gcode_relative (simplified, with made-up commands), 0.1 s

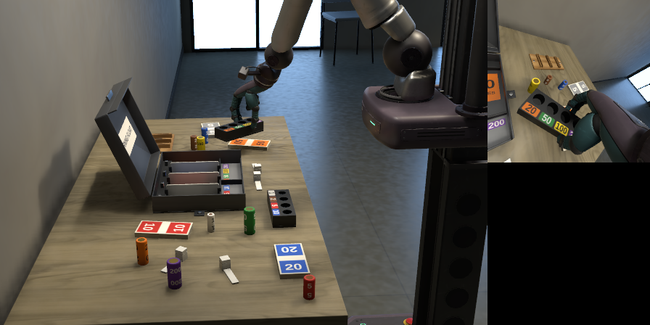R 440 -234 93, 1 2 -100, 63 -78 -1, 46, tips 15 17 124, 23 78 125, 6 78 125, -10 43 56, -22 42 51. Base. Camera 529 1523 671, -4 -93 -37, -100 5 -1

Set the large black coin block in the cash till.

G91 G1 X8.6 Y25.6 Z-1.1 A0.4 B-0.3 C9.3 S31.5
